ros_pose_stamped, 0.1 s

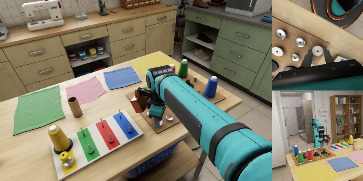R 350 -163 30, 0 -1 -100, -39 92 -1, 35. Camera 68 211 579, 58 -53 -63, -71 -71 -6
pose: {position: {x: 0.3495, y: -0.1629, z: 0.0301}, orientation: {x: -0.198, y: 0.980, z: -0.003, w: 0.001}}
gripper: {position: 0.0348}

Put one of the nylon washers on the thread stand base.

pose: {position: {x: 0.3561, y: -0.1453, z: 0.0613}, orientation: {x: -0.223, y: 0.975, z: -0.003, w: 0.000}}
gripper: {position: 0.0262}
